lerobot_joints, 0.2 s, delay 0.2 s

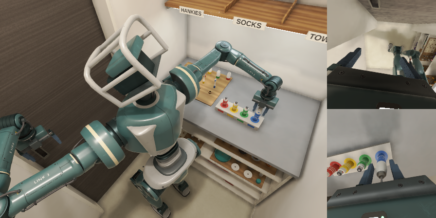R joints 123 85 69 97 -91 -77 -98, -238 -549 112, 0 0 -100, -99 -11 0, 44. L joints 24 103 -14 123 -74 92 -151, 311 402 251, 0 0 -100, 0 -100 0, 110. Torso joints 398. Base. Camera -375 241 943, 51 -40 -76, -69 -72 -9
{"right_j1.pos": 123.3, "right_j2.pos": 84.5, "right_j3.pos": 69.2, "right_j4.pos": 97.2, "right_j5.pos": -91.4, "right_j6.pos": -77.4, "right_j7.pos": -98.5, "right_grip.pos": 40, "left_j1.pos": 24.2, "left_j2.pos": 103.5, "left_j3.pos": -14.0, "left_j4.pos": 123.4, "left_j5.pos": -73.9, "left_j6.pos": 92.0, "left_j7.pos": -150.7, "left_grip.pos": 100, "t1.pos": 398.3, "forward.pos": 0.0, "left.pos": 0.0, "turn_left.pos": 0.0}

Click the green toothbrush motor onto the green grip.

{"right_j1.pos": 118.6, "right_j2.pos": 81.2, "right_j3.pos": 63.3, "right_j4.pos": 99.0, "right_j5.pos": -93.9, "right_j6.pos": -87.9, "right_j7.pos": -97.4, "right_grip.pos": 40, "left_j1.pos": 24.1, "left_j2.pos": 103.4, "left_j3.pos": -14.0, "left_j4.pos": 123.3, "left_j5.pos": -73.9, "left_j6.pos": 92.0, "left_j7.pos": -150.7, "left_grip.pos": 100, "t1.pos": 398.3, "forward.pos": -0.1, "left.pos": 0.1, "turn_left.pos": 0.0}
